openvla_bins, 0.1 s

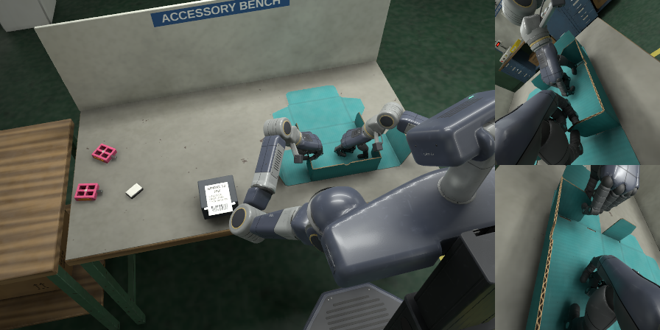R 377 -26 1463, 19 62 76, -95 -9 31, 22, tips 16 22 106, 16 74 107, 6 44 74, -10 40 66, -21 39 59. L 213 -18 1410, 5 55 84, -94 30 -14, 0, tips 13 -38 105, 20 -51 108, 6 -45 63, -9 -42 56, -22 -41 51. Base. Camera 1172, -6 -60 -79

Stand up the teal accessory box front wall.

128 128 128 128 128 128 68 128 128 128 128 128 128 128 128 128 128 128 128 128 128 128 128 128 128 128 128 128 0 128 129 128 128 127 128 128 128 128 128 128 128 128 128 128 128 128 128
